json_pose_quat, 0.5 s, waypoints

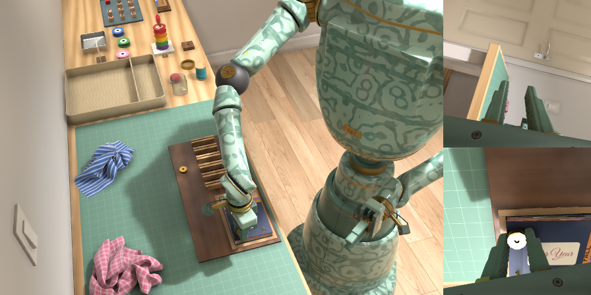R 502 -93 44, -1 0 -100, -33 -94 0, 23. L 344 153 70, 99 1 -10, 10 0 99, 24. Base. Camera 1044 448 1125, -48 -53 -70, -70 71 -5
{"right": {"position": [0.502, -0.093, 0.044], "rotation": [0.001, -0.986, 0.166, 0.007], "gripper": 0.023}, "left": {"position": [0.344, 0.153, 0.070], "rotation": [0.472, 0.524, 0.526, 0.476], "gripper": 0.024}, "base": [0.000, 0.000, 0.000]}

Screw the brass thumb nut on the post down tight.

{"right": {"position": [0.501, -0.093, 0.045], "gripper": 0.036}, "left": {"rotation": [0.473, 0.524, 0.525, 0.476]}}
